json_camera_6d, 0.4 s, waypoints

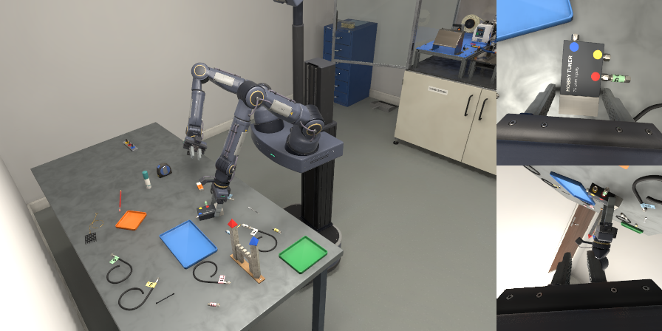R -249 -42 1747, 16 61 -77, 87 27 40, 24. L -148 191 1636, -24 86 45, -28 -50 82, 76. Base. Camera 1070, -8 -83 -55
{"right": {"position": [-0.249, -0.042, 1.747], "rotation": [-0.458, 0.741, 0.491, 0.874, 0.275, 0.401], "gripper": 0.024}, "left": {"position": [-0.148, 0.191, 1.636], "rotation": [-0.928, -0.071, -0.366, -0.283, -0.503, 0.816], "gripper": 0.076}, "base": [0.000, 0.000, 0.000]}

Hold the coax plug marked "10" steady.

{"right": {"position": [-0.215, -0.005, 1.693], "rotation": [-0.618, 0.729, 0.295, 0.698, 0.337, 0.632], "gripper": 0.024}, "left": {"position": [-0.136, 0.139, 1.596], "rotation": [-0.957, -0.089, -0.275, -0.194, -0.506, 0.840], "gripper": 0.052}, "base": [0.000, 0.000, 0.000]}
